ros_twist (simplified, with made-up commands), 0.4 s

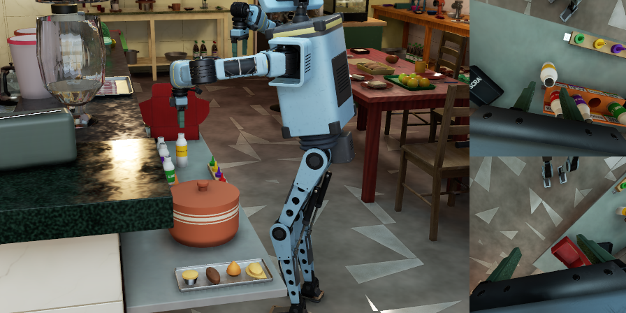R 388 -189 419, 0 1 -100, 0 100 1, 110. L 465 278 194, 0 1 -100, -57 82 1, 48. Base. Camera -724 2491 917, 37 -87 -33, -92 -39 0

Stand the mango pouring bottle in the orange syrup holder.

right_twist: {linear: {x: 0.000, y: 0.000, z: 0.000}, angular: {x: 0.00, y: 0.00, z: 0.00}}
right_gripper: {position: 0.110}
left_twist: {linear: {x: -0.001, y: 0.000, z: -0.004}, angular: {x: 0.00, y: 0.00, z: 0.00}}
left_gripper: {position: 0.047}
cmd_vel: {linear: {x: 0.000, y: 0.000}, angular: {z: 0.000}}
